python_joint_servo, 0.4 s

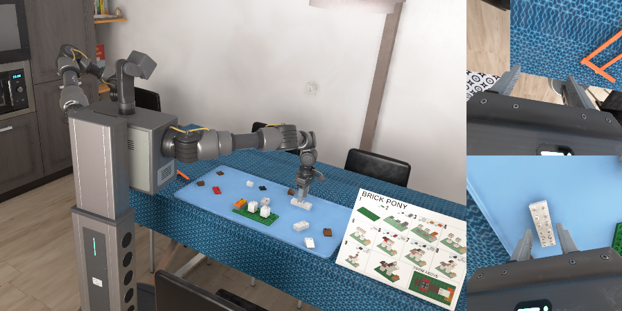R joints 99 55 -127 59 -66 19 17, 529 -616 53, 0 0 -100, -99 17 0, 44. L joints -47 136 40 121 -60 17 149, 449 350 188, 0 0 -100, -17 -99 0, 85. Torso joints 669. Base. Camera -1214 -964 1025, 84 34 -41, 40 -91 7
right.servo_j([1.726, 0.960, -2.222, 1.035, -1.150, 0.336, 0.288])
right.gripper.move(0.044)
left.servo_j([-0.825, 2.382, 0.698, 2.115, -1.049, 0.290, 2.603])
left.gripper.move(0.085)
torso.move(0.669)
base.move(0.000, 0.000, 0.000)

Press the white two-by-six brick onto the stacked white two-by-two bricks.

right.servo_j([1.704, 0.953, -2.216, 1.028, -1.134, 0.334, 0.296])
